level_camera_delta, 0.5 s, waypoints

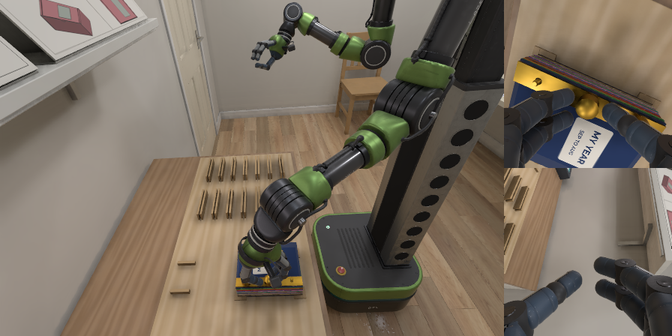R 1 271 993, -70 21 -68, -15 -98 -15, 11, tips 0 -14 145, 12 14 147, -12 14 147. L -4 574 311, 12 99 3, -95 12 -29, 25, tips 0 22 146, 12 -21 147, -12 -20 147. Base. Camera 1452, -4 62 79, 100 7 0

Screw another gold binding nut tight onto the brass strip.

R500501500t500500500i500500500m500499500 L500500500500500500485t500496499i500511500m500509500 B500500500
